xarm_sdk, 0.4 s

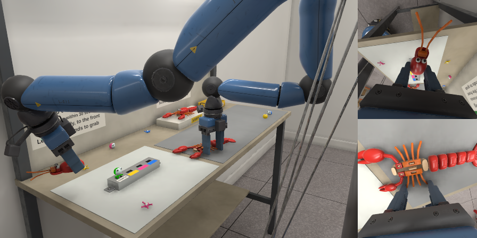R 344 -200 20, -3 2 -100, -55 -84 0, 53. L 612 212 110, -13 -43 -89, 84 -52 13, 37. Base. Camera 125 763 428, 33 -90 -29, -94 -34 -1
right.set_servo_cartesian([343.9, -199.6, 19.5, 179.9, 1.9, -33.0])
right.set_gripper_position(477)
left.set_servo_cartesian([612.4, 211.7, 109.9, 171.4, 25.4, 54.5])
left.set_gripper_position(331)
base.move(0.0, 0.0, 0.0)

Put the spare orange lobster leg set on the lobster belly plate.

right.set_servo_cartesian([343.9, -199.4, 17.2, 179.9, 1.8, -33.0])
right.set_gripper_position(613)
left.set_servo_cartesian([612.4, 211.9, 110.0, 171.4, 25.4, 54.5])
left.set_gripper_position(241)
base.move(0.0, -0.1, 0.0)
